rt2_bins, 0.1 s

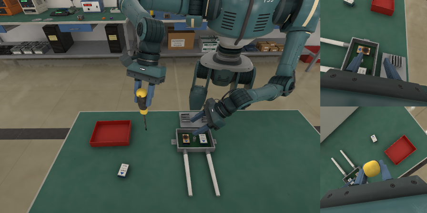R 566 -306 246, 35 -8 -93, -19 -98 1, 33. L 473 -124 64, 18 -66 -73, -96 -27 1, 60. Base. Camera 930 -140 591, -70 -21 -69, -27 96 -1

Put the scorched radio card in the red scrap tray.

0 128 128 128 128 128 128 255 137 125 128 128 128 128 115 128 128 128
